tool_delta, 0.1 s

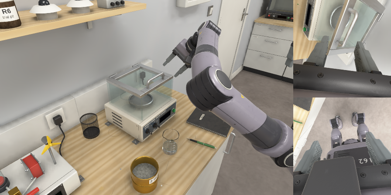R 582 313 703, 0 100 0, 100 0 7, 94. L 101 358 757, -51 79 35, -71 -61 35, 54. Camera 708, 0 55 83, 100 1 0

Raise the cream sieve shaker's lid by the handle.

R500500500 L502506526487494511472
